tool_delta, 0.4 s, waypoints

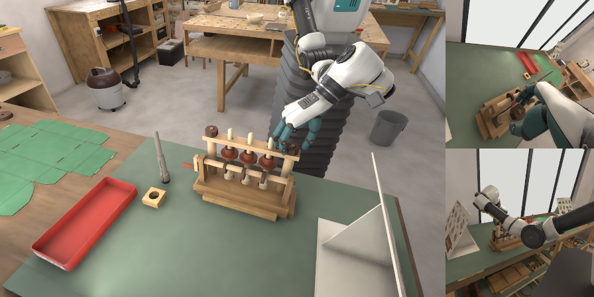R 182 378 456, 0 100 0, -98 0 -20, 44, tips 14 17 124, 24 76 125, 6 76 125, -10 40 65, -21 40 59. Base. Camera 607, 0 65 76, 100 -1 0

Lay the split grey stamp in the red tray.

R493515455500500501495t501505500i500496500m500495500r500500500l500499501 B500500500
